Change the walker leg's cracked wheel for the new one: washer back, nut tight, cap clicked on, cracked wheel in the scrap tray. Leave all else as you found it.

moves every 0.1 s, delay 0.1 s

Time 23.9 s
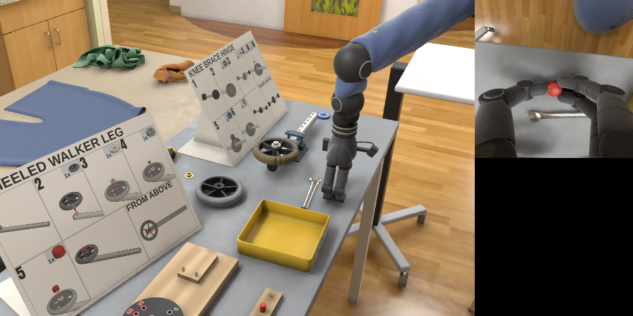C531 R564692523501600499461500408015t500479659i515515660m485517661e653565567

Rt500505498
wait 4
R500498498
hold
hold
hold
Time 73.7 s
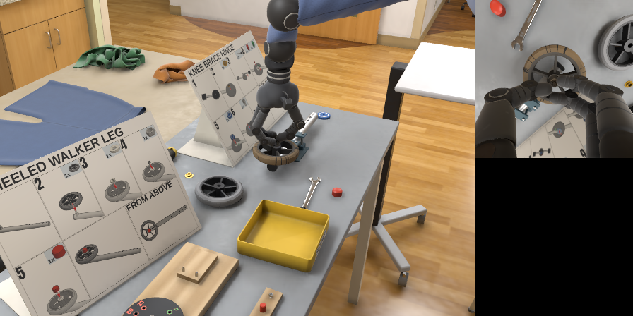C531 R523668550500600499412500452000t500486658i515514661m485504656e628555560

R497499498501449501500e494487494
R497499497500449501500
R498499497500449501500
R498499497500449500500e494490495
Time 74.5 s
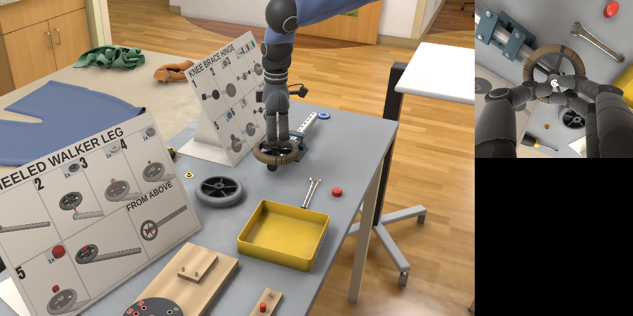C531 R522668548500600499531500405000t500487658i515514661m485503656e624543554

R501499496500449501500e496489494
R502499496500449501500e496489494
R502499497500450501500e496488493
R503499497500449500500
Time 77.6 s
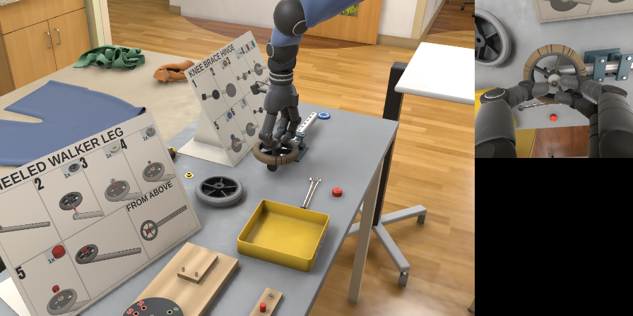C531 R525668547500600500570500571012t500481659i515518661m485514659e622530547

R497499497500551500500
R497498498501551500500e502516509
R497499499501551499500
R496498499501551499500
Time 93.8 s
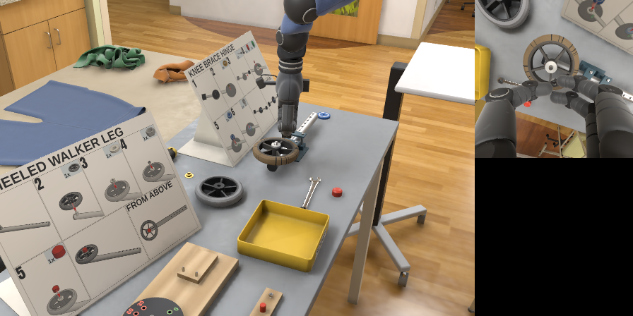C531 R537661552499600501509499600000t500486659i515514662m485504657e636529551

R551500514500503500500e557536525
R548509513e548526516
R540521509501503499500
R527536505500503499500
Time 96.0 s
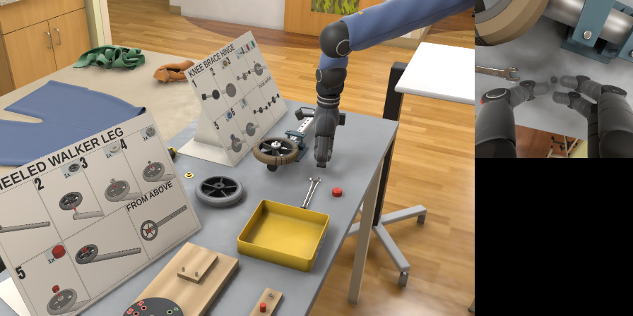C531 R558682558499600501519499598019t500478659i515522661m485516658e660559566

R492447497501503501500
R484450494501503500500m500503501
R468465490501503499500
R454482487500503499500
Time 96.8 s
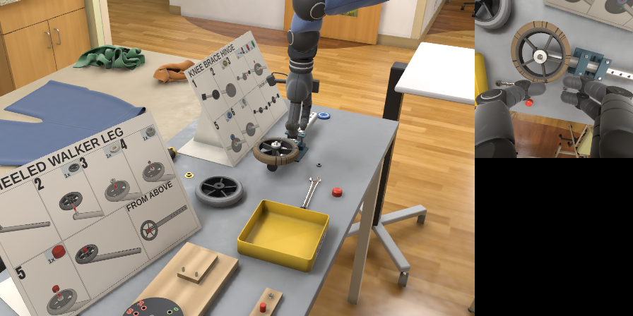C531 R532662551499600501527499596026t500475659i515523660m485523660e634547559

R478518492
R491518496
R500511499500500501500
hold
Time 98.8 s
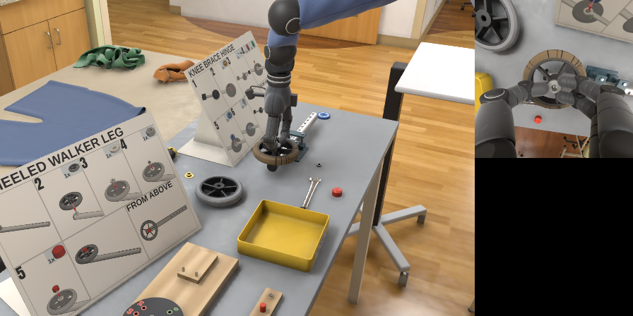C531 R523670548499600500529500596013t500480659i515515660m485517660e627551558

R500495499
R500491499
R500486498
R501483498
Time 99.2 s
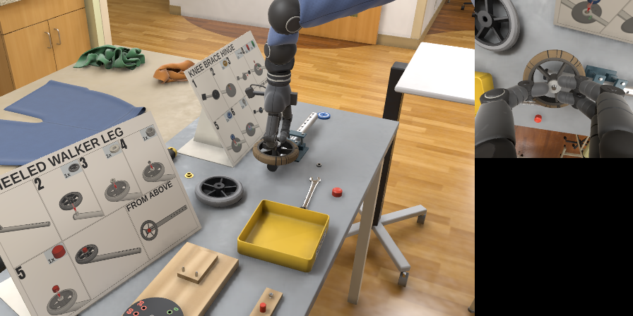C531 R523668548499600500529500596013t500480659i515515660m485517660e628550558

R507481498501500500500
R517481498502500501500
R532486497503500502500
R545492495504500503500e550498507
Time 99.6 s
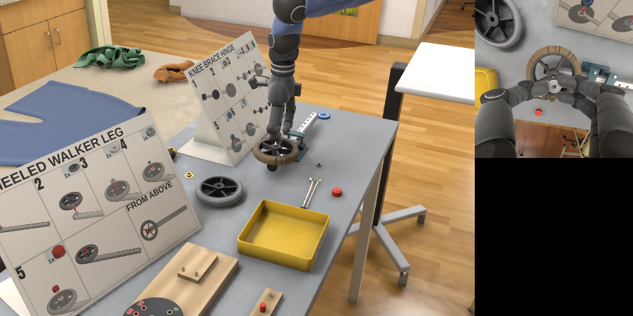C531 R528661548498600502529499596013t500480659i515515660m485517660e637547559

R551496495504500504500e556502507
R553498495504500503500e557506506
R554500495e555510505
R551503495501500500500e551512503
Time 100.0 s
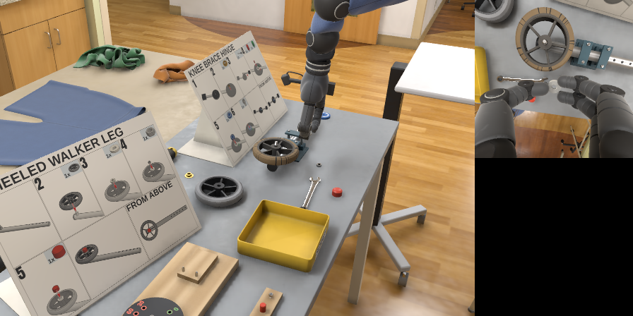C531 R552660547492599508529495595013t500480659i515515660m485517660e661548562

R543516496499500499500i500496498m500495498e540517504
R534530497498500498500t500506497i500495498
R519543498497500496500i500496498
R507549499496500496500t500505497m500496498
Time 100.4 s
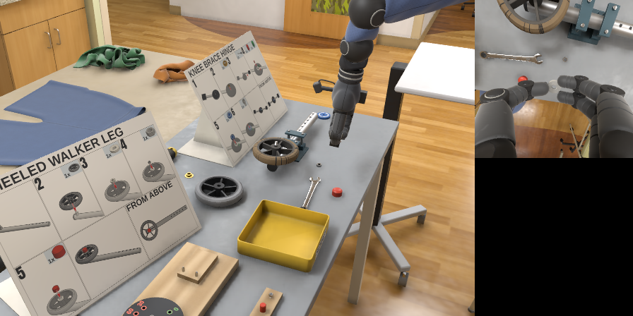C531 R566669547494600506529496596013t500480659i515515660m485517660e672556564

R500547499496500496500e483520507
R500541499496500497500
R500529498497500498500t500506497m500495498
R501520498i500495498
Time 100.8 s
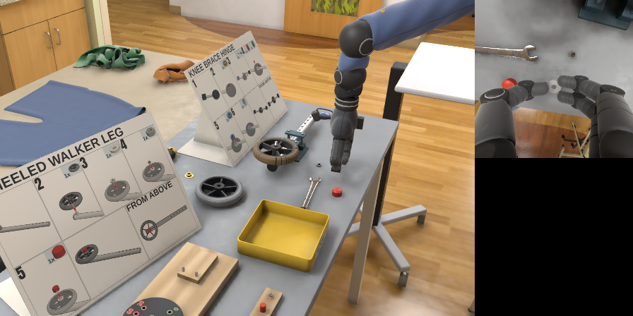C531 R567689547500600500529500596013t500480659i515515660m485517660e665563567

R501508499500500500500
Rt500505497i500497498m500496498
R500499499i500496498
hold
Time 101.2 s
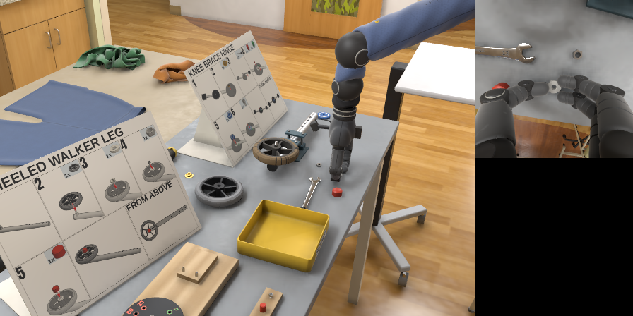C531 R567692547500600500529500596013t500480659i515515660m485517660e664565567

Rt500503499i500497499m500497499
Rt500501500i500499500m500499500
R500498499t500499500i500501500m500501500
Rt500498500i500503500m500502500
R500496499t500496500i500504500m500504500
R500489498t500495500i500508500m500506500
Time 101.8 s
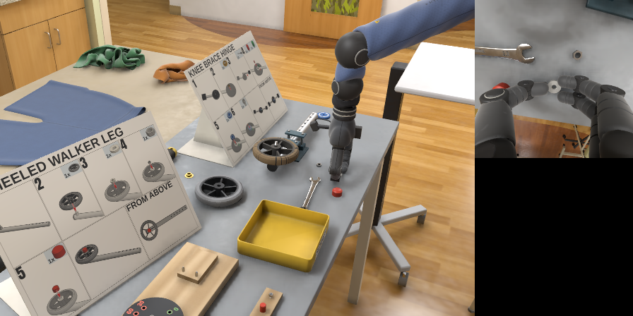C531 R567692547500600500529500596016t500479659i515517660m485518660e665565567

R500480498i500506500
R500471499e505486496
R500468499
R499477499
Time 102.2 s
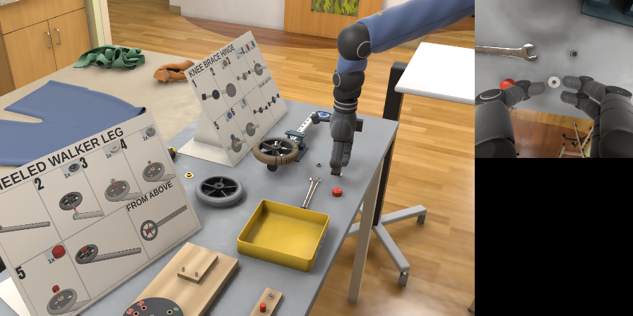C531 R567682547500600500529500596026t500475659i515523660m485523660e667559566

R500490499
R500498499
hold
R500497498t500497500i500504500m500503500
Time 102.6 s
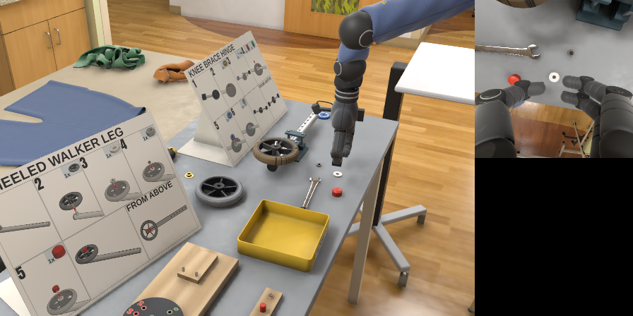C531 R567680547500600500529500596026t500475659i515523660m485523660e667559565

R500486498501500501500t500489501i500512501m500512501
R499472499501499503500t500486507i500519513m500519513
R496459499501498506500t500478517i500523517m500524517
R490453499502497507500t500474515i500520512m500520512e519487494
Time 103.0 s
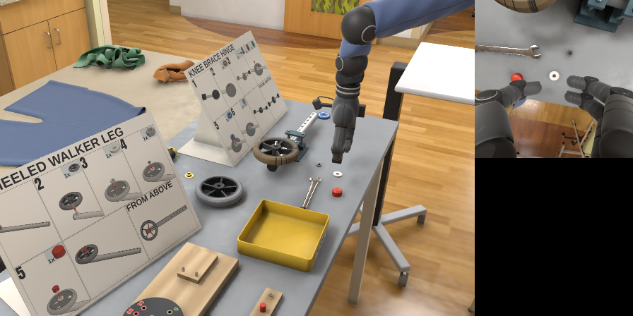C531 R567672547497600501528500596054t500462664i515539669m485539669e673556564

R475462500502497508500t500472509i500520505m500520505e504489496
R457475501502497508500t500473502i500526502m500525502e485492499
R447490502502497508500t500477499i500525501m500525501e475498502
R444497502503497509500t500488499i500518500m500517500e472501502
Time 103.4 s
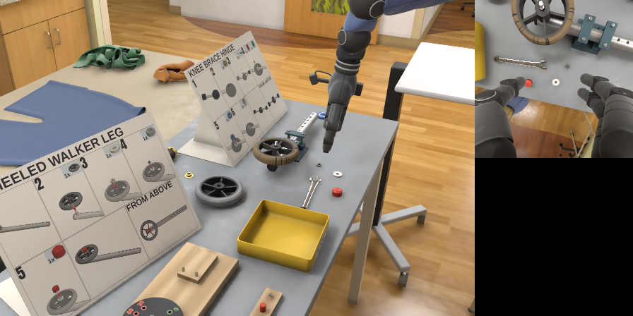C531 R550659547484599503523501597127t500423677i515573678m485573679e668551563

R445500502503497510500t500493500m500509500e474505503
R448503502503497510500e474508503
R457515501503498509500t500498500m500501500e478514505
R468529500502498508500t500501500e484521506
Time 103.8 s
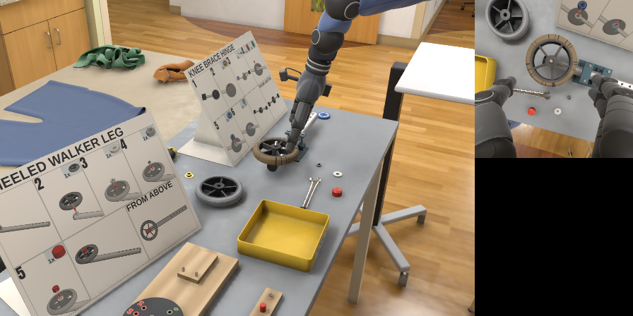C531 R529661548473596505519500598142t500416677i515581678m485582679e655553563

R483531500t500501500
R495526499501500503500
R500514498
hold
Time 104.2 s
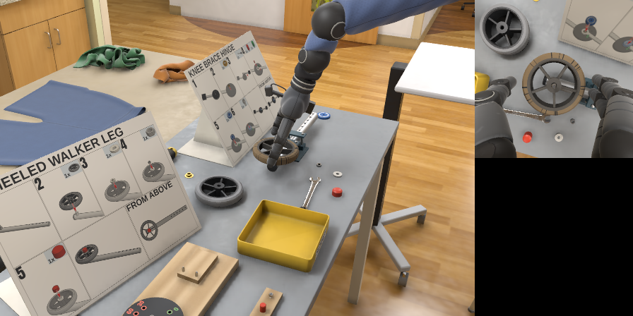C531 R524672548469595506518500598141t500417677i515581678m485581679e652559565

hold
R501499499
hold
R500499499
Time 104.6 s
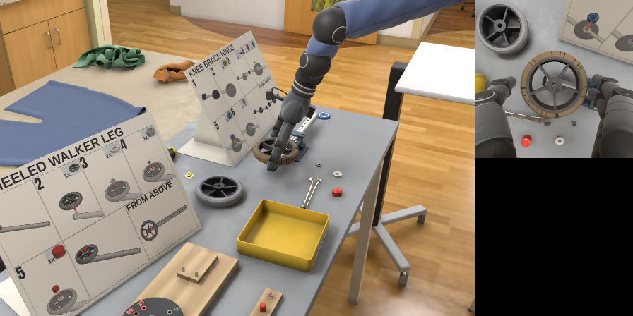C531 R524672548468595506518500598141t500417677i515581678m485581679e653559565

Rt500505500i500495500m500496500
hold
Ri500495500m500496500
Rt500502500i500495500m500497500
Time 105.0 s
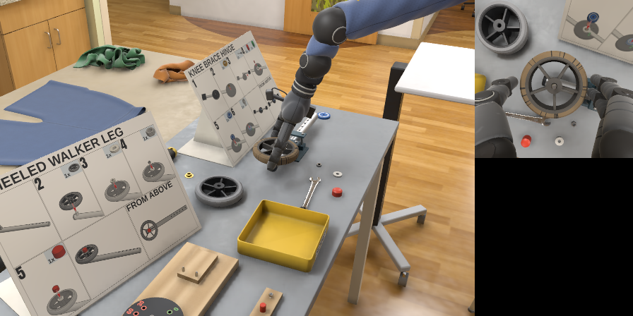C531 R524672548468595506518500598132t500422677i515576678m485577679e653559565

Rt500502500i500495500m500497500
Rt500502500i500495500m500497500
Rt500503500i500495500m500497500
Rt500503500i500495500m500497500
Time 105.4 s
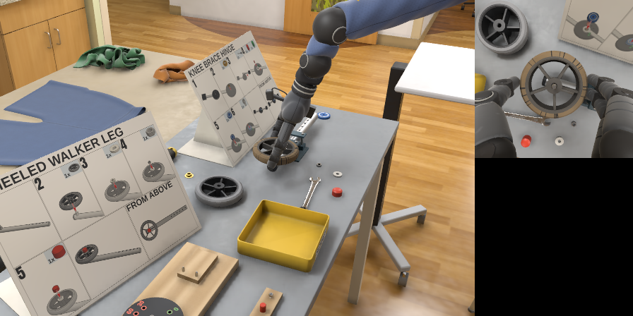C531 R524672548468595506518500598124t500425677i515571678m485573679e653559565

Rt500503500i500501500m500497500
Rt500501500i500501500m500496500
Rt500498500
Rt500499500m500501500
Rt500506501i500495501m500497501
Rt500513501i500490501m500492501
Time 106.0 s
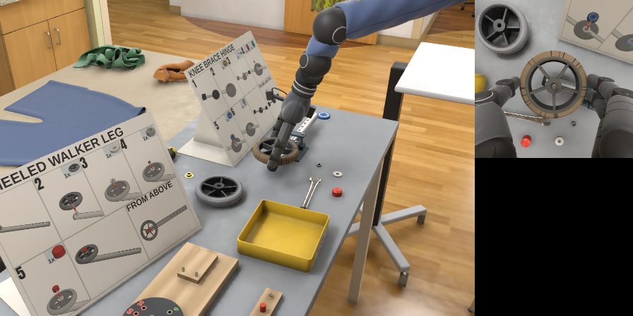C531 R524672548468595506518500598122t500426677i515571678m485571678e653559565

Rt500517501i500487501m500488501
hold
Rt500516501i500487501m500488501
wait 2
R500494499
R500489499
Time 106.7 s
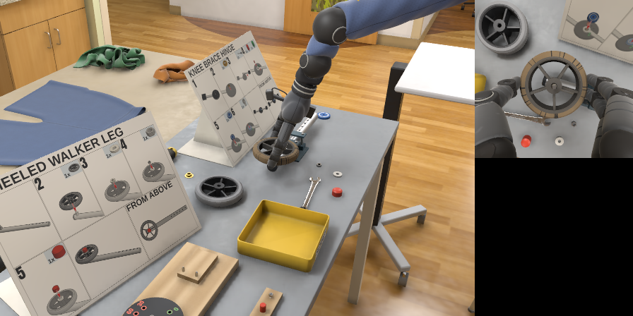C531 R524672548468595506518500598117t500429677i515569678m485569679e653559565

R500482499
R500476498
R500471498
R500469497
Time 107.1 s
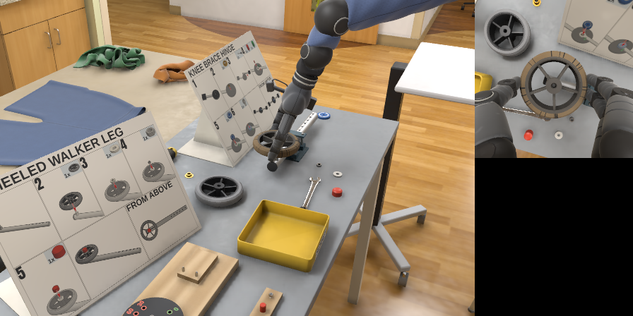C531 R524662548468594506518500598117t500429677i515569678m485569679e654556564

R500470490e501487496
R500474480500499499500e498485495
R499482464500495499500e494488496
R500492451500491499500e490493497
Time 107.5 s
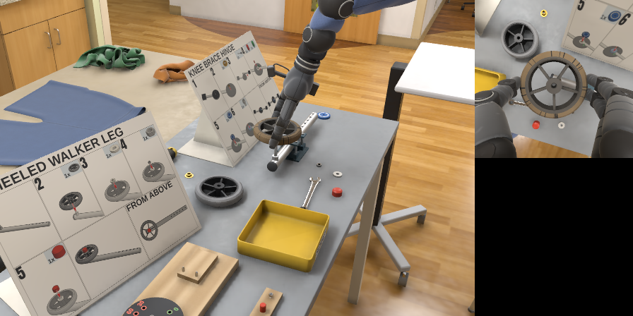C531 R524653537468595505514500599117t500429677i515569678m485569679e654549562

R500497445500489499500e488495498
R501498445500488499500e486495497
R501498444499487499500e485496497
R500498444499487500500e483495496
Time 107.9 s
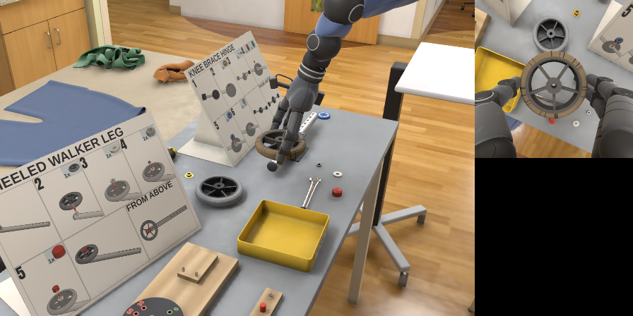C531 R525653514469595500497499600117t500429677i515569678m485569679e647546560

R500499444499487500500
R500499444499487500500
R500499444499487500500
R500499445499487500500
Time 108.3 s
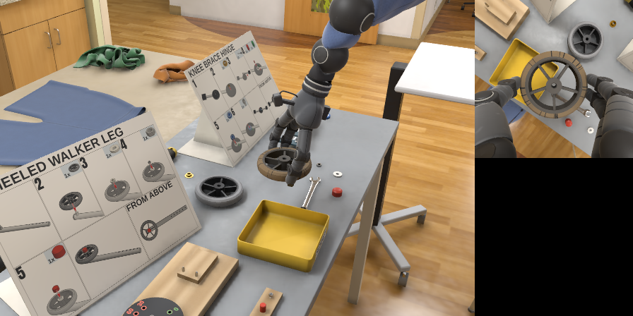C531 R526653494469595495481499598117t500429677i515569678m485569679e638543558

R500505447499488500500e475499495
R500514451499488501500e474504496
R500529466499488501500e478518502
R500540482499490501500e485531509
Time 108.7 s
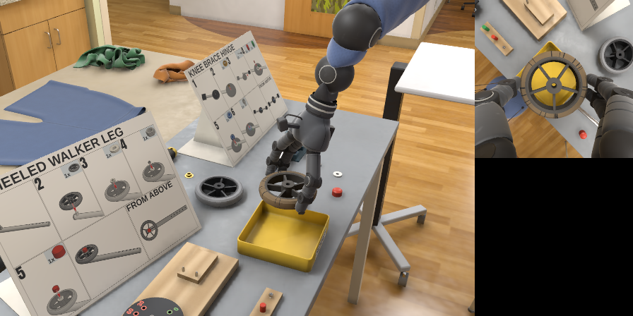C531 R526660475470595489464499593117t500429677i515569678m485569679e626544555

R501540493499494501500e491531509
R501530498e495524507
R501515499
R501504498500500500500
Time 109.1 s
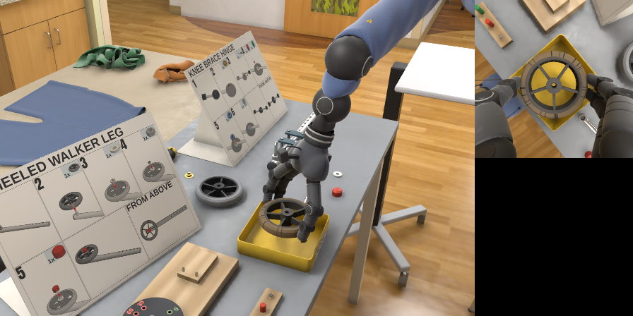C531 R527673473470594487459500591117t500429677i515569678m485569679e622553557

hold
R500498499
hold
hold
hold
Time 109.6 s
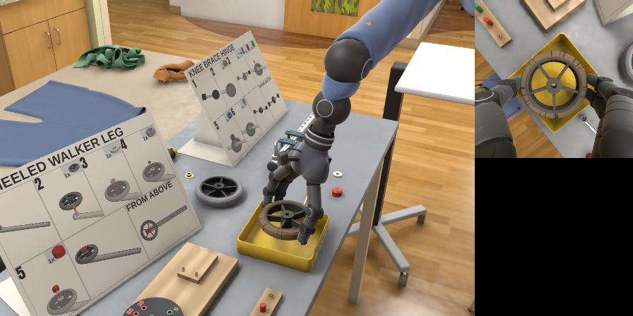C531 R527673473470595487459500591117t500429677i515569678m485569679e622553557

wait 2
R498506501
R496515503
R496522503500501500500
R499524501
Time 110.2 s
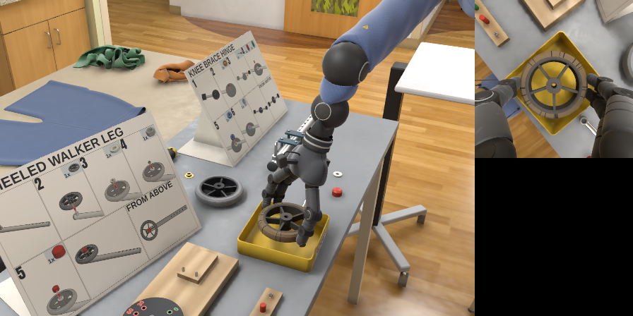C531 R525679475470595487459500591117t500429677i515569678m485569679e620558558

R501520499e497515503
R501514498e498510502
R500506498
hold
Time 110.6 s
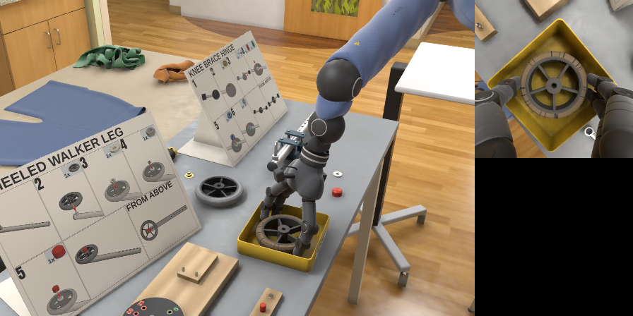C531 R526685475470595487459499591117t500429677i515569678m485569678e618561558

hold
hold
Rt500508501i500494501m500494501
R500500498t500501500i500500501m500501500
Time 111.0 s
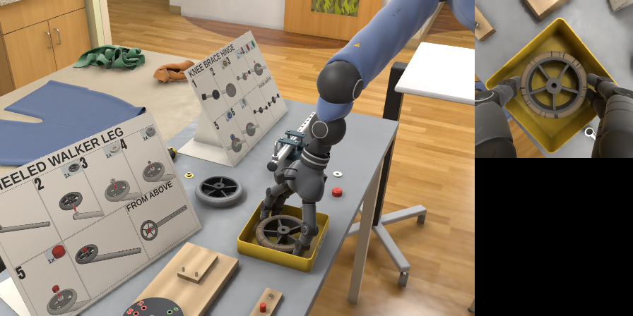C531 R525686475470595488460498591118t500429677i515569678m485569678e617561558

R500499498t500499500i500502500m500502500
R500497498t500498500i500503500m500503500
R500490499t500496500i500503499m500504500
R499480500499501500500i500504500m500504500
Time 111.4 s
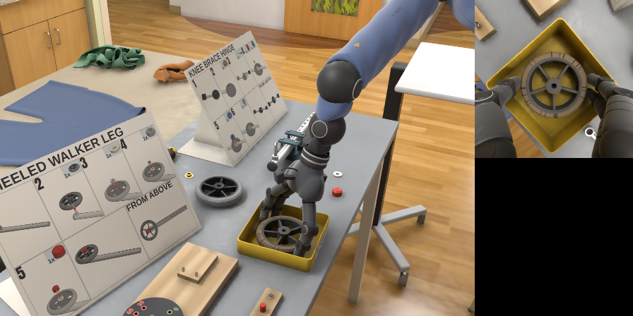C531 R525683475470595487460499591125t500425677i515572678m485573678e618561558

R496469503499504500500m500502500
R492465509499508499500i500502500e510479496
R482472521500511499500e506482496
R473482531500512499500
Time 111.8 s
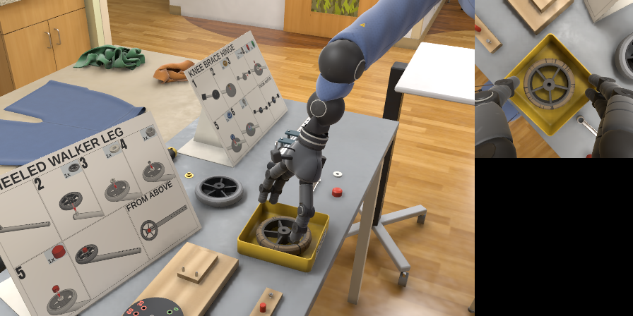C531 R521672479469595490469500595128t500423677i515575678m485574678e622553557

R468492537500512499500
R468497539500513499500
R468500538501513500500e491504499
R468499537501513501500e490503498
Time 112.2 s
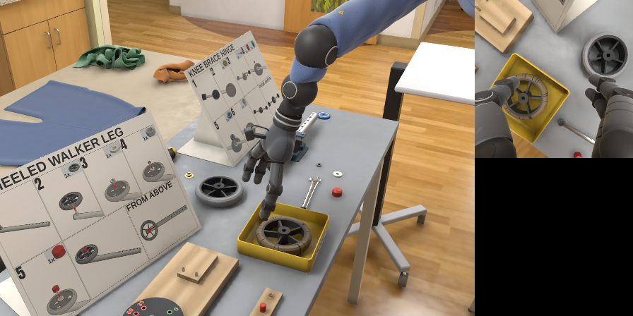C531 R508671496469595494487502599128t500423677i515575678m485574678e619553556

R468498537501513501500e489504498
R468499538501513501500e488506498
R469500537501513501500e487507498
R472503534501512501500e487508498
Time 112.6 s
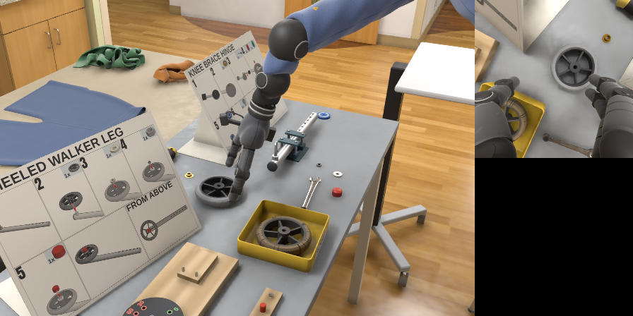C531 R492671513468595500508502600129t500423677i515575678m485574678e614555555

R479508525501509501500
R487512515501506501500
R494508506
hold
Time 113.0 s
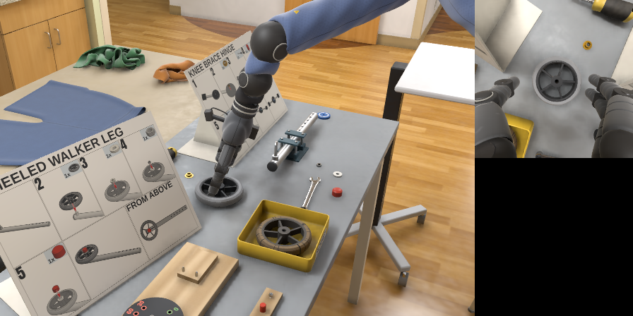C531 R487675520468595503515502599129t500423677i515575678m485574678e610558554

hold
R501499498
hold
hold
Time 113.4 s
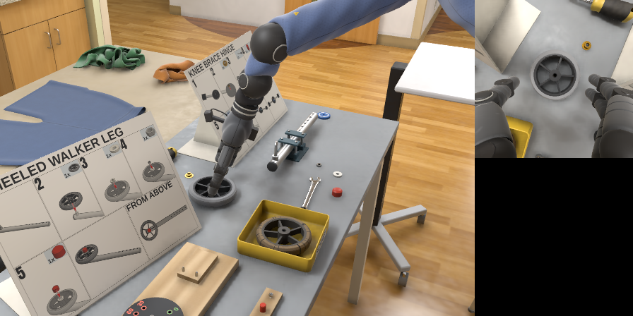C531 R487675519468595503515502599129t500423677i515575678m485574678e610558554

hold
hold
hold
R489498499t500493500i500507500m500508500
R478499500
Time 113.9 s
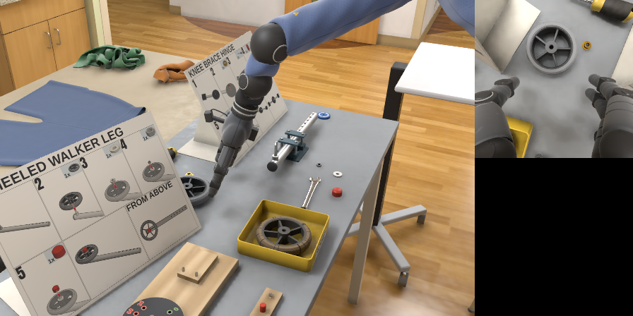C531 R487675519468595503515502599129t500423677i515575678m485575678e609558554

R466500500
R463502501m500501500
R472513500
R487526499
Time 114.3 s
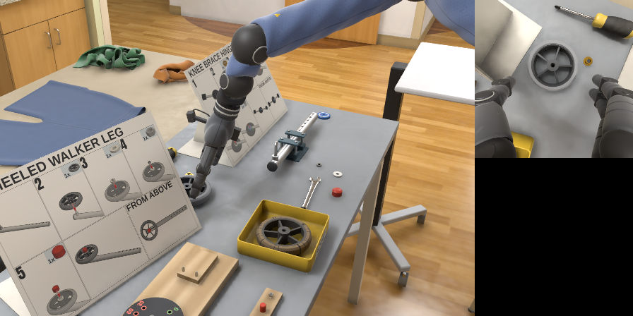C531 R472677520468595503515502599143t500416677i515582678m485582678e597561549

R497528500
R500521500
R501511499
hold
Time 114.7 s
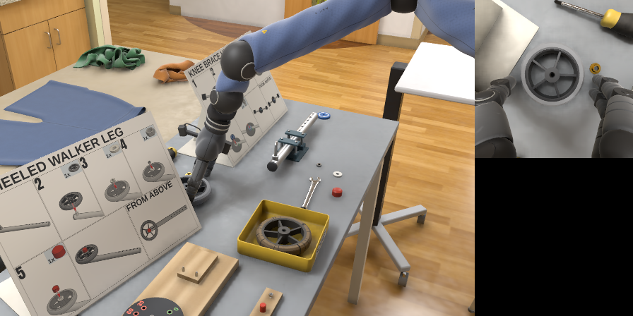C531 R471686520468595504515501599143t500416677i515582678m485583678e595566549

hold
hold
Rt500505500i500496500m500494501
Rt500506500i500495500
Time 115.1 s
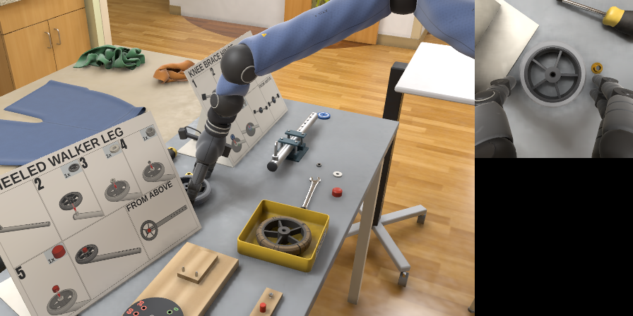C531 R471686520468595504515501599142t500418677i515581678m485584678e595566549

Ri500495500
Ri500496500m500493501
Rt500501500i500496500
Rt500501500i500496500m500493501
Rt500502500i500495500m500492501
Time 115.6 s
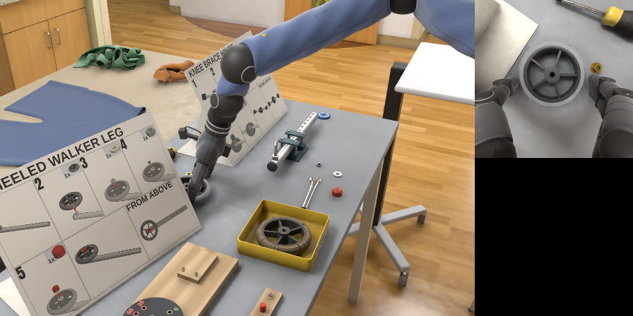C531 R471686520468595504515500599130t500424677i515572678m485580677e595566549

Rt500502500i500495500
Rt500502500i500495500m500492501
Rt500502500i500495500m500492501
Rt500503500i500495500m500492501
Rt500498500i500495500m500492501
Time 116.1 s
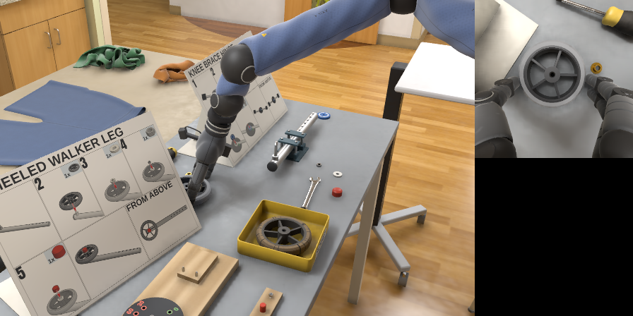C531 R471686520468595504515500599123t500425677i515566678m485576677e595566549

Ri500501500m500492501
Ri500501500m500491501
hold
Rm500491501
Rm500491501
hold
Rm500491502
